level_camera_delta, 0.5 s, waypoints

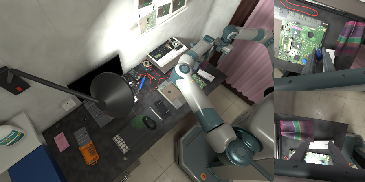R 545 984 785, 0 100 0, 64 0 -77, 60. L 406 1016 742, 0 100 0, 45 0 90, 19. Base. Camera 1131, -5 88 47, 100 5 0

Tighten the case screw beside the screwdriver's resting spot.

R500500500 L502502501500642500481 B500500500
